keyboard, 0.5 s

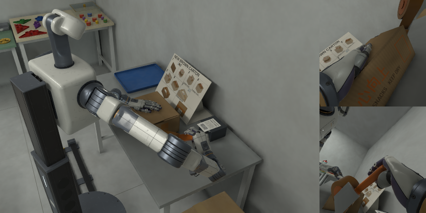R 132 921 1035, -48 26 84, -5 -96 27, 0, tips -6 46 117, 24 50 123, 5 48 122, -10 43 56, -22 42 51. L -79 1087 1370, 44 89 -9, -89 45 8, 28, tips 51 -105 74, 27 -143 97, 4 -153 102, -18 -145 97, -40 -123 85. Base. Camera 1154, 0 59 80, 100 0 0

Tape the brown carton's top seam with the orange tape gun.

R> d10 f14 s4 i3 e9 j1 L> x4 thumb -1 0 0 middle 0 1 1
